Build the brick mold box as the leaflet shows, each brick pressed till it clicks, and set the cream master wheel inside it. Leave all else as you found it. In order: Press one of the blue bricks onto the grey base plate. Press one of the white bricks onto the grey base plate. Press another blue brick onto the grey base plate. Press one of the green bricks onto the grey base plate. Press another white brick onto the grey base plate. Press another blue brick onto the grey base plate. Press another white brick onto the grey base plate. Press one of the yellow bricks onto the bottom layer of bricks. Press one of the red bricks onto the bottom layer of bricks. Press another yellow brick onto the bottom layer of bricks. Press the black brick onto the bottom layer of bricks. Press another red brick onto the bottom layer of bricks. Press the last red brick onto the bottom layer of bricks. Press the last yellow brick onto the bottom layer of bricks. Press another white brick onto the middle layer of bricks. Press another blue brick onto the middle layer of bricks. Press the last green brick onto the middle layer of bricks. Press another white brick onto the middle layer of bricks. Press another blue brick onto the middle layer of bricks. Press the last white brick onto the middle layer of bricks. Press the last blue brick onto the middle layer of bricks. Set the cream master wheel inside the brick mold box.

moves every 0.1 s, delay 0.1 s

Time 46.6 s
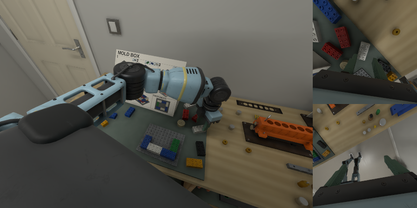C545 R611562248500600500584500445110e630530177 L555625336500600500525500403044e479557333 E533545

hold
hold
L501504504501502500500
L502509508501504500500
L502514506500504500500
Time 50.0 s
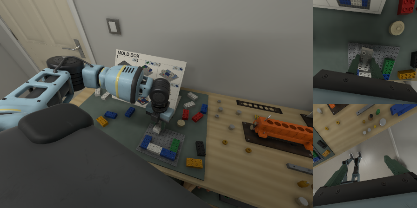C545 R611562248500600500584500445110e630530177 L502625335501600500588499452030e426554339 E533545

L490508499500495501500
hold
hold
L501502502500501499500
L501505504
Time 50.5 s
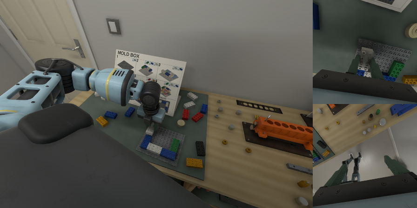C545 R611562248500600500584500445110e630530177 L495627335500600500592500462030e420555338 E533545

L501507503
L501508501
L500510499
L499512498
L500508499
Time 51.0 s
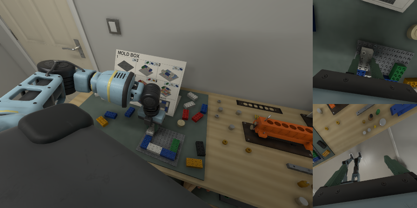C545 R611562248500600500584500445110e630530177 L496631336500600500592500461030e420557338 E533545

L500503500
hold
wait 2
L499501499
L499503499
L499504500
